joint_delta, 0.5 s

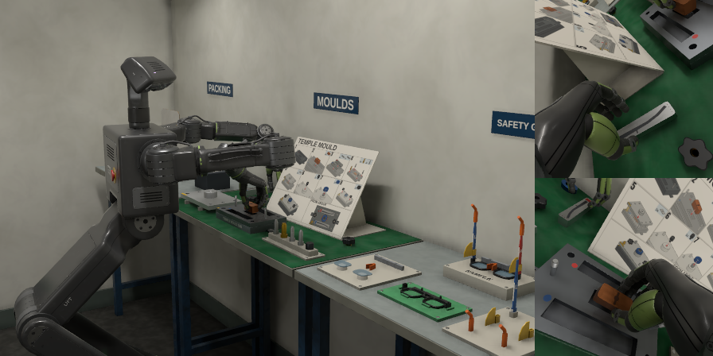R joints 95 15 -100 122 48 -86 105, 405 46 65, 7 8 -99, 99 14 8, 21, tips 15 28 125, 21 64 125, 4 64 126, -12 57 122, -28 60 109. L joints 92 41 -100 54 132 -73 -75, 585 263 60, -2 0 -100, -17 99 0, 40, tips 15 -19 124, 21 -74 125, 4 -75 125, -12 -75 122, -28 -77 109. Torso joints 318. Base. Camera -385 -1927 600, 38 90 -20, 92 -39 -1

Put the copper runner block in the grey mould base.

R491493483518453486524485t501517495i499491497m500492497r500500500l500501500 L500500500500500500500501t500500500i500499500m500500500r500500500l500501500 B500500500
